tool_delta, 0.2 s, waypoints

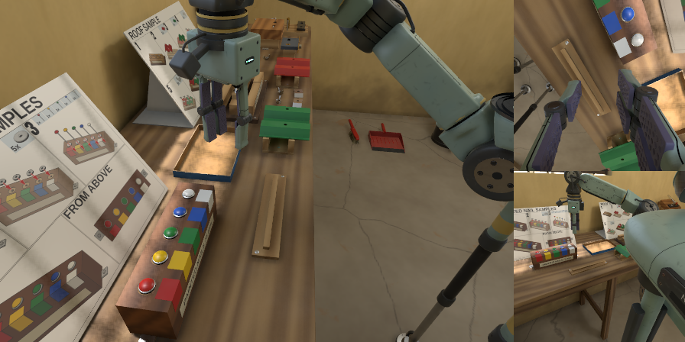R -43 254 419, -1 100 0, -81 -1 58, 40. Base. Camera 479, 1 62 78, 100 -1 0

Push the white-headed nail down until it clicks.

R495489500501500500500 B500500500
